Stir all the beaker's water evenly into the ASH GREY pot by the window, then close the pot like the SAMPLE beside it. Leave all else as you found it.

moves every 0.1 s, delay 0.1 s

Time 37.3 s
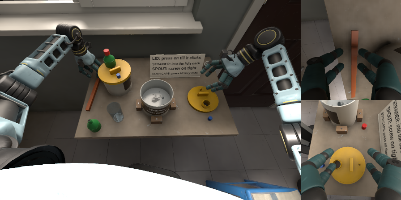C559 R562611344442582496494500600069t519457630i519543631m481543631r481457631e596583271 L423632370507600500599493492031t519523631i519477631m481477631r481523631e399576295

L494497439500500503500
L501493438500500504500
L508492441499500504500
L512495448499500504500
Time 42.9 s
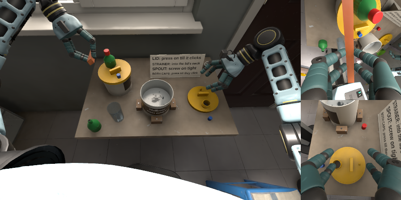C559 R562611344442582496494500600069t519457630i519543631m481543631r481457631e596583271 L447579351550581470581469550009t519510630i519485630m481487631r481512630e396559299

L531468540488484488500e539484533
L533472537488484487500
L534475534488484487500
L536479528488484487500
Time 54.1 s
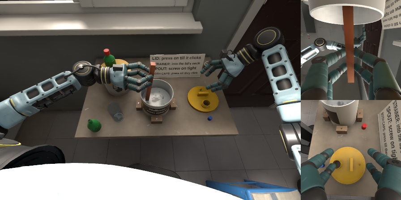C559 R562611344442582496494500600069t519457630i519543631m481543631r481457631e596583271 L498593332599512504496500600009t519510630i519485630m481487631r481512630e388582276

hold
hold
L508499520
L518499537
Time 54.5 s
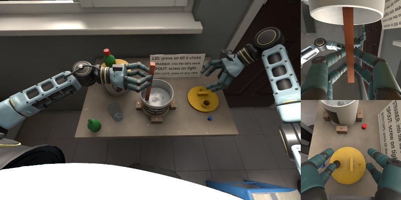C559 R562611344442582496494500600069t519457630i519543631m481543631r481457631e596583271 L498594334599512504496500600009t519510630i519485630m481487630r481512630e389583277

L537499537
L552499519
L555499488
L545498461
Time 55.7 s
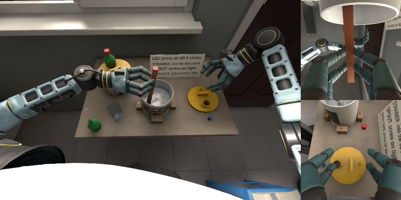C559 R562611344442582496494500600069t519457630i519543631m481543631r481457631e596583271 L498594330599513504496500600009t519510630i519485630m481487630r481512630e387581275

L537499542
L555498520
L556498488
L545498462
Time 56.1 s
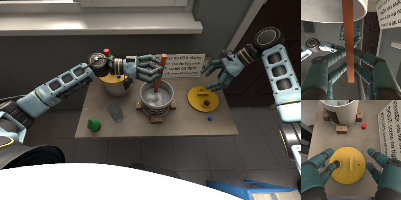C559 R562611344442582496494500600069t519457630i519543631m481543631r481457631e596583271 L513594341599512504496500600009t519511630i519485630m481487630r481512630e401588288

L518498444
L490498440
L462499455
L446500478
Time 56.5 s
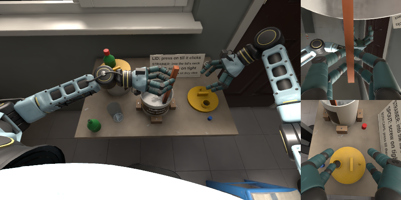C559 R562611344442581496494500600069t519457630i519543631m481543631r481457631e595583271 L515593326599512505495500600009t519510630i519485630m481487630r481512630e397587285

L445500509
L456499535
L482499553
L509499557
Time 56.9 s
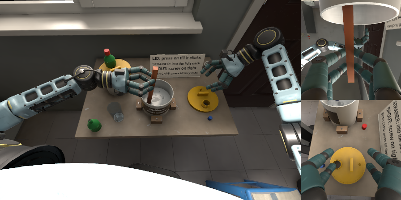C559 R562611344442582496494500600069t519457630i519543631m481543631r481457631e596583271 L498594332599512504496500600009t519510630i519485630m481487630r481512630e389582277

L537499542
L555498519
L556498488
L545498462
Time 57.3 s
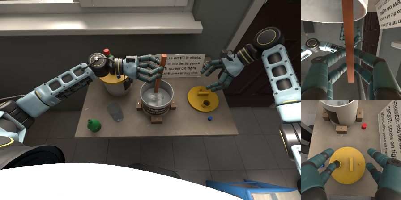C559 R562611344442582496494500600069t519457630i519543631m481543631r481457631e596583271 L513594341599512504496500600009t519511630i519485630m481487630r481512630e401588288

L518498445e488498488
L490498441
L462499456
L446500477
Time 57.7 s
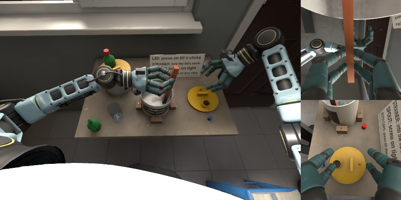C559 R562611344442581496494500600069t519457630i519543631m481543631r481457631e595583271 L515593326599512505495500600009t519510630i519485630m481487630r481512630e397587284

L445500509
L456499534
L481499553
L509499557
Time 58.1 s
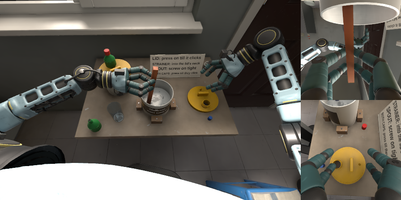C559 R562611344442582496494500600069t519457630i519543631m481543631r481457631e596583271 L498594332599512504496500600009t519510630i519485630m481487630r481512630e389583276

L537499542
L555498520
L556498488
L546498462
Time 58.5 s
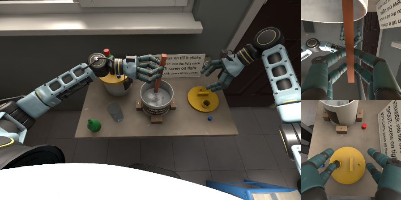C559 R562611344442582496494500600069t519457630i519543631m481543631r481457631e596583271 L510594342599512504496500600009t519511630i519485630m481487630r481512630e399588286

L518499444
L490498441
L462499456
L446499478
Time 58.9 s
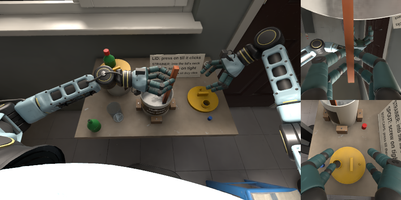C559 R562611344442581496494500600069t519457630i519543631m481543631r481457631e596583271 L513593324599512505495500600009t519510630i519485630m481487630r481512630e393585281

L445500509
L456500534
L481499552
L509499557
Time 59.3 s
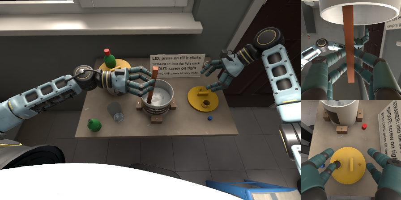C559 R562611344442582496494500600069t519457630i519543631m481543631r481457631e596583271 L498594332599512504496500600009t519510630i519485630m481487630r481512630e389582277

L537499542
L555499520
L556498488
L545498462
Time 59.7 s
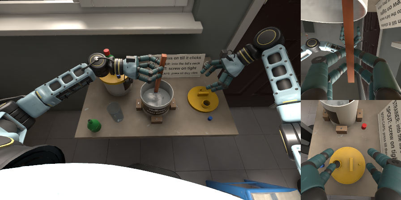C559 R562611344442582496494500600069t519457630i519543631m481543631r481457631e596583271 L510594342599512504496500600009t519511630i519485630m481487630r481512630e399588286

L518498444
L490498440
L462499455
L446500478
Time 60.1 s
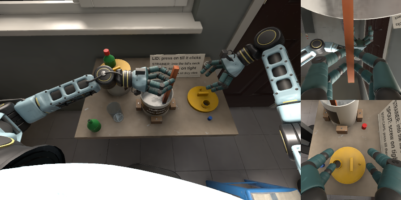C559 R562611344442581496494500600069t519457630i519543631m481543631r481457631e595583271 L515593326599512505495500600009t519510630i519485630m481487630r481512630e397587285

L445500509
L456499535
L482499553
L509499557
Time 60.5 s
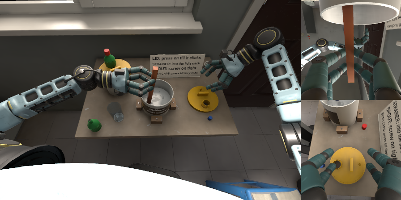C559 R562611344442582496494500600069t519457630i519543631m481543631r481457631e596583271 L498594333599512504496500600009t519510630i519485630m481487630r481512630e389582277

L537499542
L555498519
L556498487
L545498462
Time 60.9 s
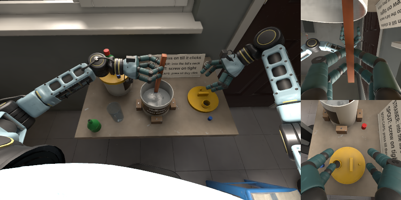C559 R562611344442582496494500600069t519457630i519543631m481543631r481457631e596583271 L510594342599512503496500600009t519511630i519485630m481487630r481512630e399588286

L518499445
L490499441
L462499455
L446499477e463481459
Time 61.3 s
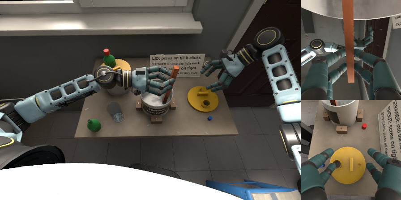C559 R562611344442581496494500600069t519457630i519543631m481543631r481457631e595583271 L515593326599512505495500600009t519511630i519485630m481487630r481512630e397587285

L448499509
L460500532
L477499532
L489499519
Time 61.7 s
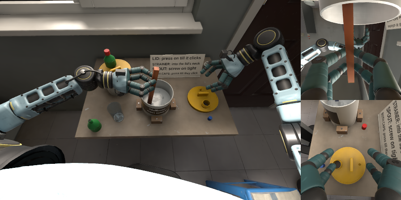C559 R562611344442582496494500600069t519457630i519543631m481543631r481457631e596583271 L499594329599512504496500600009t519510630i519485630m481487630r481512630e388582275

hold
L499498500r501470482
hold
hold
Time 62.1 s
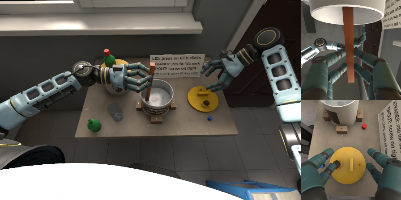C559 R562611344442582496494500600069t519457630i519543631m481543631r481457631e596583271 L497594332599512504496500600009t519511630i519485630m481487630r481512630e389583276

L508500520
L518500537
L537500537
L553500519
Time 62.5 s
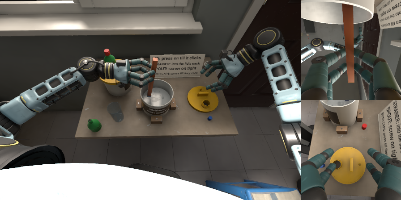C559 R562611344442582496494500600069t519457630i519543631m481543631r481457631e596583271 L501594340599512504496500600009t519511630i519485630m481487630r481512630e393585280

L555499487
L545498461
L518498444
L490499441
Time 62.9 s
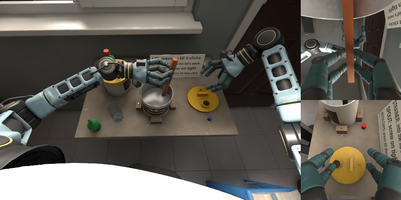C559 R562611344442582496494500600069t519457630i519543631m481543631r481457631e595583271 L518594336599512504496500600009t519511630i519485630m481487630r481512630e402589288

L461500456
L445500478
L445499508
L456499534
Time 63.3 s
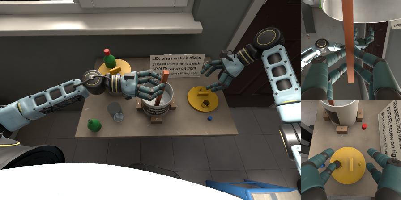C559 R562611344442582496494500600069t519457630i519543631m481543631r481457631e596583271 L505594323599513505495500600009t519510630i519485630m481487630r481512630e390584278

L482499552
L509499557
L538499542
L555499519
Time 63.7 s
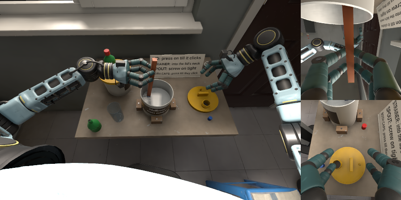C559 R562611344442582496494500600069t519457630i519543631m481543631r481457631e596583271 L503594341599512504496500600009t519511630i519485630m481487630r481512630e396587283

L556498487
L545498461
L518499444
L490499441
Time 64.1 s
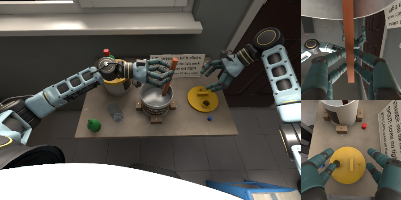C559 R562611344442582496494500600069t519457630i519543631m481543631r481457631e595583271 L518594335599512504496500600009t519511630i519485630m481487630r481512630e402589288

L461500456
L446500478
L448500509
L460499531
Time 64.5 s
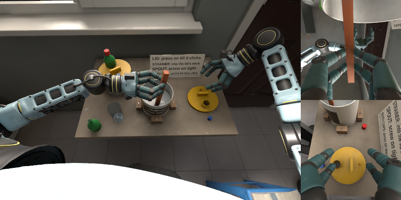C559 R562611344442582496494500600069t519457630i519543631m481543631r481457631e596583271 L506594323599513505495500600009t519510630i519485630m481487630r481512630e390583278

L477499531
L489499519
hold
hold
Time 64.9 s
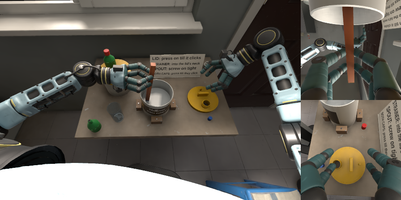C559 R562611344442582496494500600069t519457630i519543631m481543631r481457631e596583271 L498594332599512504496500600009t519511630i519485630m481487630r481512630e388582276

hold
hold
R500506499500500499500t499513500i500488500m500488500r500513500 L504494499
R500514499 L509488499i501537475r501470482
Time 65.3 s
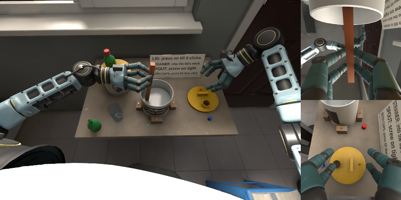C559 R562611344442582496494500600069t519457630i519542631m481543631r481457631e596583271 L498594332599512504496500600009t519511630i519485630m481487630r481512630e388582276

R500527498t500513500i500488500m500488500r500512500 L515477499
R500536498t500512500i500488500m500488500r500512500 L518468500
R500535498t500511500i500488500m500488500r500512500 L519462500
R500527498t500501500i500498500m500498500r500502500 L518459500
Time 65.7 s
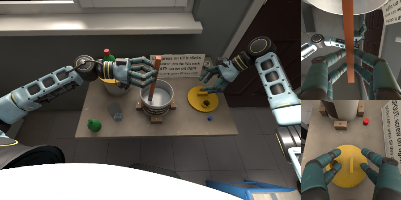C559 R562621344443582496494501600037t519475631i519528631m481528631r481473631e595585270 L503586332599512504496500600009t519511630i519485630m481487630r481512630e389581279

R500515499t500504499i500491498m500491498r500509498 L514457499
Rt500501500i500498499m500498499r500502499 L510456499
Rt500507499i500490498m500490498r500510498 L501458497501501501500
Rt500502501i500499501m500498501r500501501 L491462495503503502500
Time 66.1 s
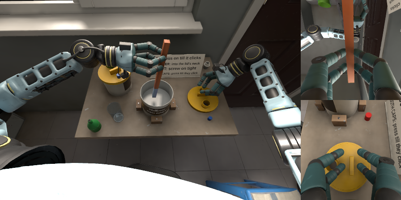C559 R562626344443582496494500600024t519480630i519520630m481520630r481480630e594587269 L507570332599513504496500600009t519511630i519485630m481487630r481512630e391575287

Rt500502500i500496500m500495500r500504500 L475475491506507505500
Rt500498501i500502501m500502501r500498501 L461488487509511508500
Rt500499501 L452501483512514510500
Ri500502501m500502501r500498501 L448511481513515512500
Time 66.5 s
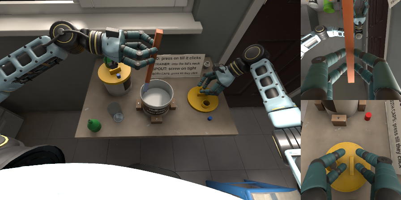C559 R562626344443582496494500600022t519480631i519518630m481519631r481482630e594587269 L496564329598521496506491599009t519511630i519485630m481487630r481512630e385567282

L449518480514516512500
L450524480513516512500
L453530480513517512500
L455535481513517512500
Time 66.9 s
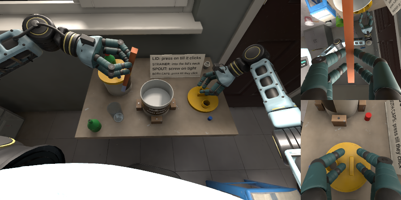C559 R562626344443582496494500600024t519480632i519520631m481520631r481481631e594587269 L481570323593534485523479595009t519511630i519485630m481487630r481512630e380558275

L458538483514517513500
L461540485513516513500
L464540488513516513500
L466540491513516513500
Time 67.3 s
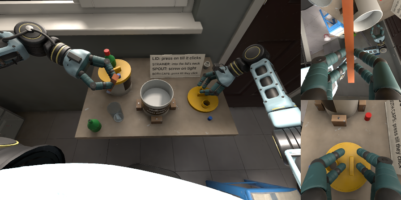C559 R562626344443582496494500600024t519480632i519520631m481520631r481481631e594587269 L465585318581552474546469583009t519511630i519485630m481487630r481512630e377544270

L469539495513517513500
L471537498513517513500
L473535502514516513500
L475533505514516513500
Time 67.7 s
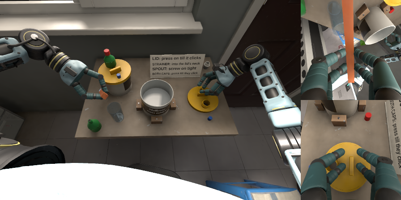C559 R562626344443582496494500600024t519480632i519520631m481520631r481481631e594587269 L455599317567567469565465567009t519511630i519485630m481487630r481512630e377547270

L476530507514516513500
L477528509513516513500
L478526511513515513500
L479525513514515513500
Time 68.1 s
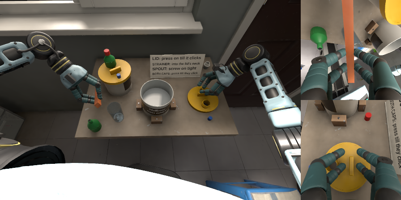C559 R562626344443582496494500600024t519480632i519520631m481520631r481481631e594587269 L447608320553579470579466551009t519511630i519485630m481487630r481512630e378552272

L480524515514516513500
L480523516514516513500
L480522516514516513500
L480522517514516513500
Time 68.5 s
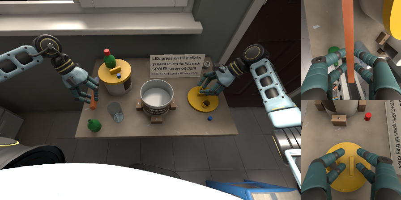C559 R562626344443582496494500600024t519480632i519520631m481520631r481481631e594587269 L439617326533591476592474528009t519511630i519485630m481487630r481512630e380561275

L481522517514515513500
L481523518514515513500
L482524519514516513500
L482525519513516512500
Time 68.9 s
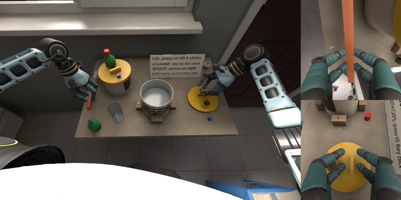C559 R562626344443582496494500600024t519480632i519520631m481520631r481481631e594587269 L432624332518597485598483510009t519511630i519485630m481487630r481512630e381564276

L483526518513515512500
L485527516511513510500
L490526511509509508500
L494524506506506505500
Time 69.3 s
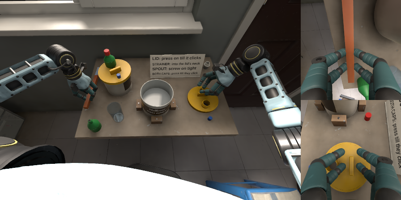C559 R562626344443582496494500600024t519480632i519520631m481520631r481481631e594587269 L426634339504600497600496492009t519511630i519485630m481487630r481512630e382568277

L498521502
L499517500
L500510499
hold
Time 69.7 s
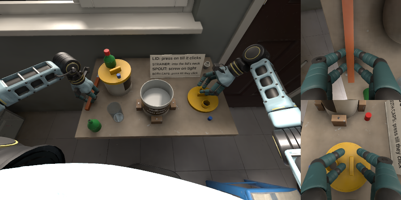C559 R562626344443582496494500600024t519480632i519520631m481520631r481481631e594587269 L425641340500600500599500488009t519511630i519485630m481487630r481512630e383571277

hold
hold
hold
hold
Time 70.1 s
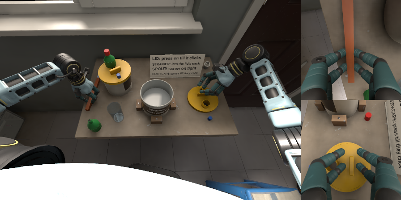C559 R562626344443582496494500600024t519480632i519520631m481520631r481481631e594587269 L425641340500600501599500488009t519511630i519485630m481487630r481512630e383571277

hold
hold
R500506499501501500500
R500512499
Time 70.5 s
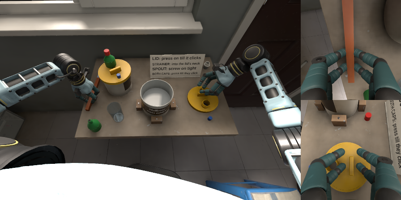C559 R562626344443582496494500600024t519480632i519520631m481520631r481481631e594587269 L425641340500600501599500488009t519511630i519485630m481487630r481512630e383571277

R500518499
R500519499
R500517499
R501513499
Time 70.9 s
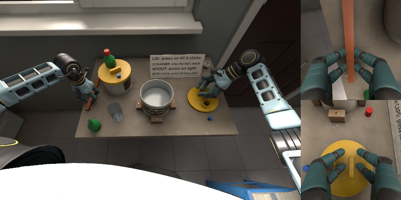C559 R562633344443582497494500600024t519480632i519520631m481520631r481481631e593589269 L425641340500600500599500488009t519511630i519485630m481487630r481512630e383571277

hold
R501503499 Li501537475m501536476r501470483
hold
hold
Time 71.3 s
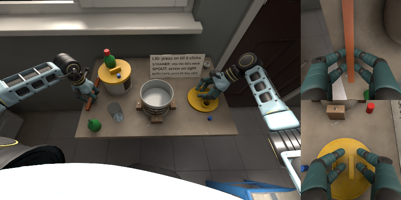C559 R562635344443582497495500600024t519480632i519520631m481520631r481481631e592589269 L425641340500600500599500488009t519511630i519485630m481487630r481512630e383571277

hold
hold
hold
R500499499
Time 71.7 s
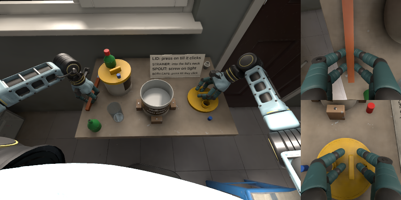C559 R562635344443582497495500600024t519480632i519520631m481520631r481481631e592589269 L425641340500600500599500488009t519511630i519485630m481487630r481512631e383571277

hold
hold
Rt500506500i500495500m500494500r500505500 Lt500487494i500521490m500520490r501484493
R500499499 Lt500501500i500501500m500499500r500499500
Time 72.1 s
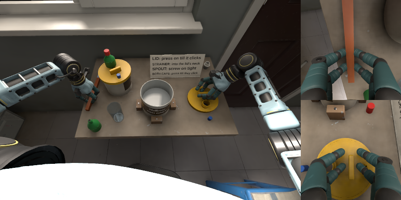C559 R562635344443582497495500600022t519481632i519519631m481519631r481481631e592589269 L425641340500600500599500488010t519511630i519485630m481487630r481513631e383571277

Rt500506500i500495500m500494500r500505500 Lt500502500i500498500m500498500r500502500
Rt500506500i500495500m500494500r500505500 Lt500504500i500496500m500496500r500504500
Rt500506500i500495500m500494500r500505500 Lt500509500i500492500m500493500r500509500
Rt500506500i500495500m500494500r500505500 Lt500510501i500492500m500492500r500509500
